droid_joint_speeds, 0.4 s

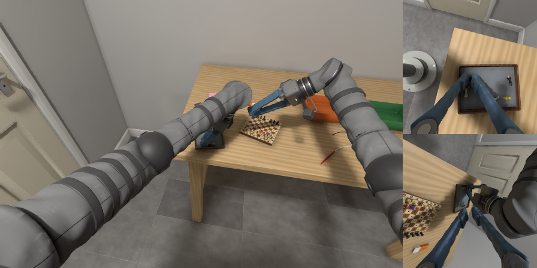R joints 66 12 -38 41 -124 108 131, 689 -40 166, -8 78 -62, -50 50 70, 10. L joints 61 -4 -49 42 72 -135 -3, 649 124 20, -3 39 -92, 100 10 0, 7. Camera 99 17 629, 68 15 -71, 21 -98 0

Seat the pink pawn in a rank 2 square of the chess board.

[0.00, 0.00, 0.00, 0.01, 0.00, 0.00, 0.00, 0.92, 0.02, 0.01, 0.15, 0.18, 0.20, -0.42, 0.26, 0.94]
